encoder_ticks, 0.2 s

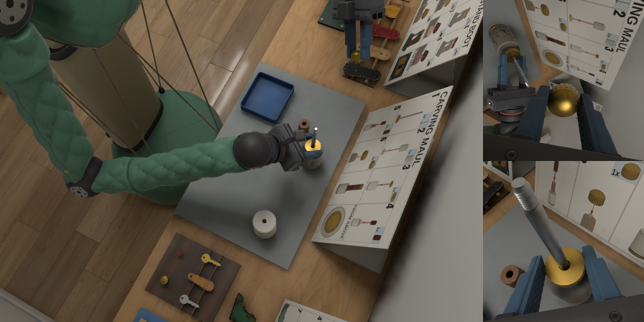R joints 6 18 -19 117 -140 68 -23, 690 -70 124, 49 60 -63, 77 -64 0, 41. L joints 46 44 -47 122 -115 68 124, 717 79 350, 37 -60 -71, 75 -25 61, 31. Torso joints 857. Camera 808 -527 1213, -23 29 -93, 89 45 -8
2116,2248,1836,3380,455,2823,1790,41,2570,2547,1518,3440,738,2819,3461,31,857

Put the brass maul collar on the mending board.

2141,2245,1845,3416,457,2877,1821,31,2570,2548,1519,3440,738,2819,3461,0,857
